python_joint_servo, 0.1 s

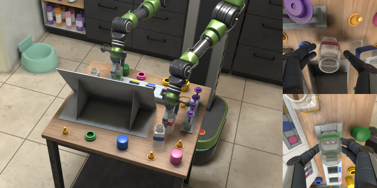R joints 8 4 92 10 -59 163, 552 -273 100, -3 0 -100, -99 -11 3, 42, tips 0 -28 144, 12 30 147, -12 30 147. L joints -16 36 41 -15 -39 -157, 709 64 76, 0 0 -100, 100 -2 0, 68, tips 0 43 145, 12 -42 147, -12 -42 147. Torso joints 754. Base. Camera 1864 383 1299, -69 -27 -68, -41 91 4
right.servo_j([0.142, 0.073, 1.614, 0.179, -1.036, 2.850])
right.gripper.move(0.042)
right.move_thumb(0.000, -0.028, 0.144)
right.move_index(0.012, 0.030, 0.147)
right.move_middle(-0.012, 0.030, 0.147)
left.servo_j([-0.272, 0.631, 0.709, -0.262, -0.673, -2.743])
left.gripper.move(0.068)
left.move_thumb(0.000, 0.043, 0.145)
left.move_index(0.012, -0.042, 0.147)
left.move_middle(-0.012, -0.042, 0.147)
torso.move(0.754)
base.move(0.000, 0.000, 0.000)

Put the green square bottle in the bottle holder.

right.servo_j([0.141, 0.072, 1.594, 0.180, -1.015, 2.848])
right.gripper.move(0.027)
right.move_thumb(0.000, -0.005, 0.137)
right.move_index(0.012, 0.009, 0.141)
right.move_middle(-0.012, 0.008, 0.141)
left.move_index(0.012, -0.042, 0.146)
left.move_middle(-0.012, -0.042, 0.146)
